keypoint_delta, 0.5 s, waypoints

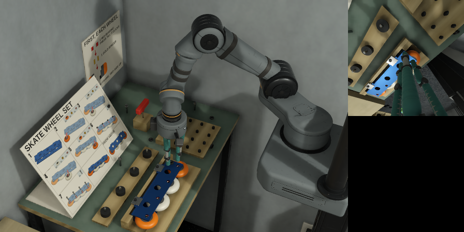R 5 1231 1183, 0 100 0, 52 0 86, 29. Base. Camera 1304, 1 66 75, 100 -1 0

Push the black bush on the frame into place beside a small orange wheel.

R500512500
